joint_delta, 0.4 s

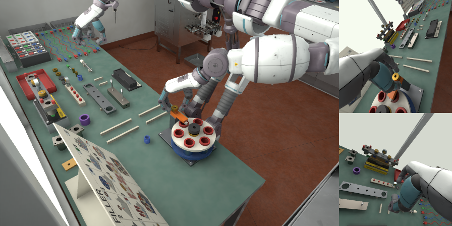R joints 119 58 -89 123 59 -87 80, 682 -220 246, 0 0 -100, 97 -26 0, 26, tips 24 26 134, 25 90 136, 9 54 93. L joints 139 76 -127 132 71 -38 22, 562 242 133, 3 -3 -100, -76 65 -5, 31, tips 21 -32 153, 34 -84 155, 9 -84 155. Torso joints 472. Base. Camera 1019 753 710, -48 -57 -67, -78 62 3

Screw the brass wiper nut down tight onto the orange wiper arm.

R499500499499500501500499t500500500i500500499m500500500 L441474555569242318956501t500500500i500499500m500500500
